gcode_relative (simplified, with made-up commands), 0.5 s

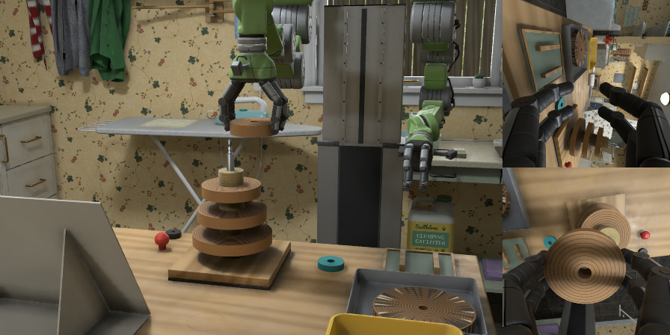R 641 -172 1178, 0 0 -100, -12 -99 0, 87, tips 18 -54 147, 18 49 147, -18 50 147, -18 -53 147. L 433 163 1029, 96 -8 -28, 28 -2 96, 32, tips 18 24 146, 18 -24 146, -18 -24 147, -18 25 147. Base. Camera 1856 139 1391, -94 -25 -24, -25 97 -2

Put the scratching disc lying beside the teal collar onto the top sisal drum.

T1 G91 G1 X7.2 Y-43.5 Z-2.7 A0.5 B-0.1 C-1.2 S72.1
T2 G91 G1 X0.3 Y-0.7 Z0.2 A0.0 B0.0 C0.0 S31.8
